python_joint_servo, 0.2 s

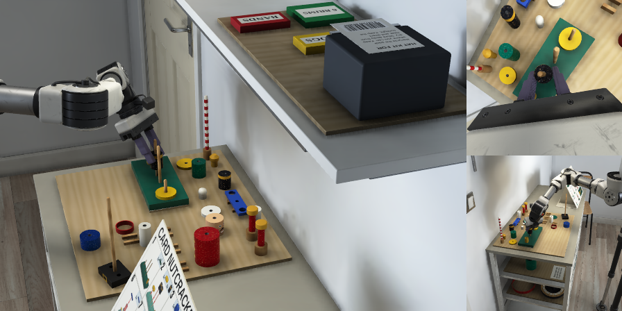R joints 42 93 -103 119 -119 94 125, 721 34 92, 35 -36 -86, -72 -69 0, 32. Torso joints 677. Base. Camera 351 -1685 1044, 28 83 -48, 95 -32 -1
arm.servo_j([0.740, 1.628, -1.804, 2.078, -2.070, 1.640, 2.179])
arm.gripper.move(0.032)
torso.move(0.677)
base.move(0.000, 0.000, 0.000)

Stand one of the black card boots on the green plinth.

arm.servo_j([0.735, 1.599, -1.845, 2.070, -2.112, 1.617, 2.194])
arm.gripper.move(0.029)
